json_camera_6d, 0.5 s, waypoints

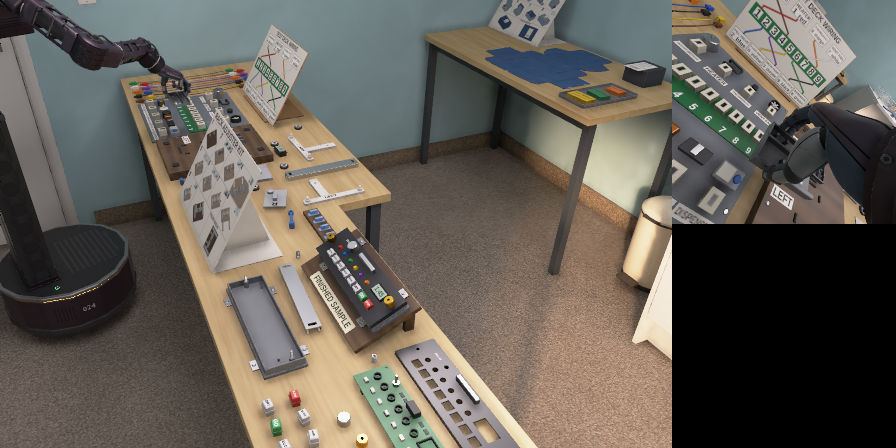R -572 -465 2128, 0 83 56, 90 -24 36, 54, tips 13 7 105, 21 73 105, 6 74 105, -8 34 48, -17 32 45. Base. Camera 1707, 0 -83 -55
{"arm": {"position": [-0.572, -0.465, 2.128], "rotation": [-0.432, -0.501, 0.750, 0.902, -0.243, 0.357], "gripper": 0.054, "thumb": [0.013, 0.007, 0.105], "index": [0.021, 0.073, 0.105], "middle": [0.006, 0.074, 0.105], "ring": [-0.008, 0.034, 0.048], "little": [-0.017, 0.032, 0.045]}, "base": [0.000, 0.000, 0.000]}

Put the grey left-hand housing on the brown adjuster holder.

{"arm": {"position": [-0.536, -0.423, 2.091], "rotation": [0.103, -0.548, 0.830, 0.995, 0.052, -0.089], "gripper": 0.039, "thumb": [0.015, 0.040, 0.097], "index": [0.019, 0.055, 0.103], "middle": [0.005, 0.055, 0.101], "ring": [-0.008, 0.034, 0.048], "little": [-0.017, 0.032, 0.046]}, "base": [0.000, 0.000, 0.000]}
